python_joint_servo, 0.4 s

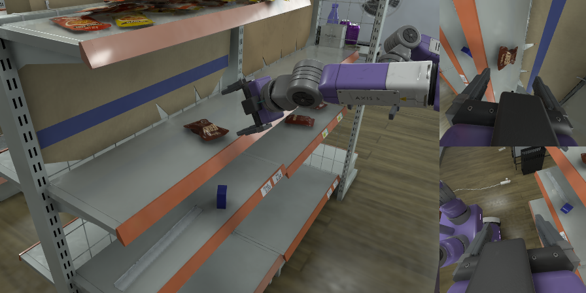R joints 68 43 103 92 -17 78 -56, 412 -151 378, 5 79 -62, 100 -6 0, 94. L joints -50 36 -58 78 45 28 49, 668 99 394, 82 -21 -53, 52 -12 85, 94. Torso joints 21. Camera 272 755 730, 49 -72 -49, -83 -56 1
right.servo_j([1.192, 0.758, 1.790, 1.604, -0.297, 1.358, -0.978])
right.gripper.move(0.094)
left.servo_j([-0.865, 0.634, -1.013, 1.359, 0.782, 0.488, 0.860])
left.gripper.move(0.094)
torso.move(0.021)

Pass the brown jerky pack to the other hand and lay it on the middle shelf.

left.servo_j([-0.888, 0.625, -1.041, 1.350, 0.759, 0.513, 0.886])
